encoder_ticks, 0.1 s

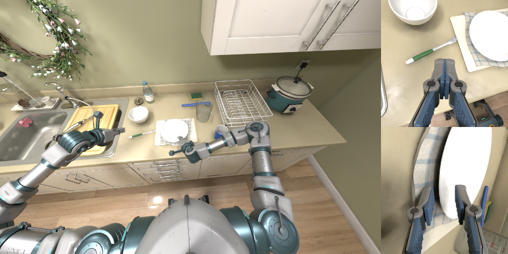R joints 92 22 -116 119 -162 69 12, 501 23 948, 76 29 -59, 55 22 81, 27. L joints 100 86 -86 128 -99 54 32, 481 322 1133, 68 -30 -67, -30 -95 12, 0. Torso joints 388. Base. Head -5 54. Camera 74 -2 1682, 58 -5 -81, -9 -100 0
3090,2295,733,3406,206,2831,2189,27,3184,3028,1068,3502,922,2660,2413,0,388,0,0,2048,1990,2662

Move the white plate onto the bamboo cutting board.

3097,2308,737,3447,209,2858,2193,27,3184,3028,1068,3502,922,2660,2413,0,388,0,0,2048,1990,2662
